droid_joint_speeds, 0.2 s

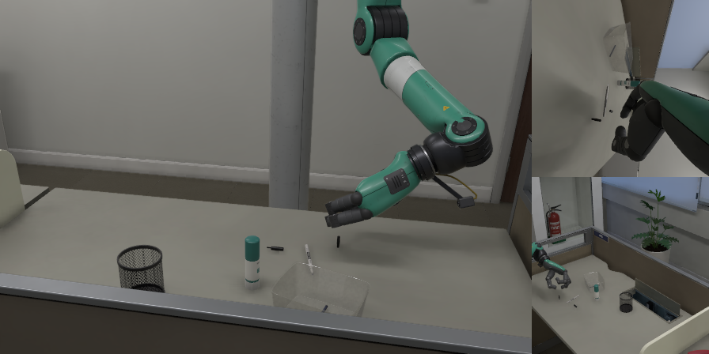R joints 28 9 65 -58 -96 46, 306 -341 72, -80 -4 -60, 4 -100 0, 9, tips 24 37 134, 26 79 135, 8 54 93. Camera 831 -1053 525, -65 65 -40, 70 71 1

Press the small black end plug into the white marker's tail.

[-0.05, 0.25, -0.63, -0.11, -0.02, 0.17, 0.92, 0.000, 0.000, 0.000, 0.000, 0.000, 0.000, 0.000, 0.000, 0.000]
